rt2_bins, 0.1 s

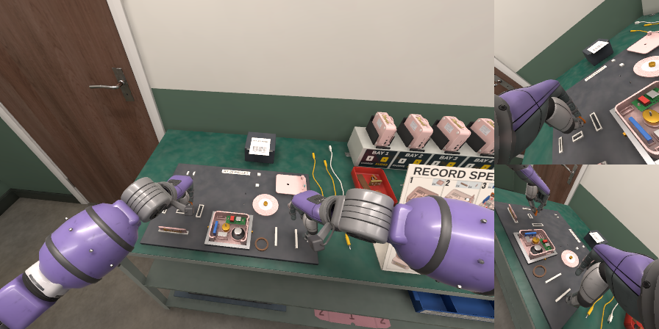R 388 -102 135, 1 0 -100, 89 45 0, 26, tips 15 18 125, 15 75 125, 6 44 74, -10 40 66. L 470 211 84, 11 0 -99, -99 3 -11, 0, tips 15 -39 124, 16 -55 126, 7 -44 64, -10 -42 57. Base. Head 5 45. Camera 104 7 623, 71 6 -70, 8 -100 0

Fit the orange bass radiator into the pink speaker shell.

0 128 128 128 128 128 128 184 128 128 128 128 128 128 128 128 128 128 128 128 124 110 127 128 114 128 255 128 128 128 128 128 128 128 128 128 128 128 128 128 128 128 128 128
